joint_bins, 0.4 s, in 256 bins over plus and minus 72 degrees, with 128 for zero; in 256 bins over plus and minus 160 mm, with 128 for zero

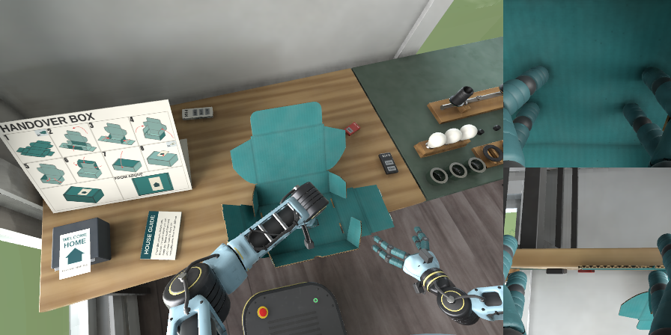R joints 11 66 -96 108 -58 -62 39, 281 -291 782, 80 0 -60, -1 100 -1, 112, tips 19 -66 131, 19 66 131, -19 66 131, -19 -66 131. L joints 35 12 -72 81 37 -83 -26, 383 6 797, 0 0 -100, -2 100 0, 77, tips 19 54 131, 19 -40 132, -19 -53 132, -19 42 131. Torso joints 804. Base. Camera 221 182 1607, 41 -10 -91, -19 -98 2

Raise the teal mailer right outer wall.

135 122 128 118 131 133 130 255 128 128 128 128 128 128 128 128 128 128 128 128 128 128 128 128 128 128 128 208 128 128 128 128 128 128 128 128 128 128 128 128 128 128 128 128
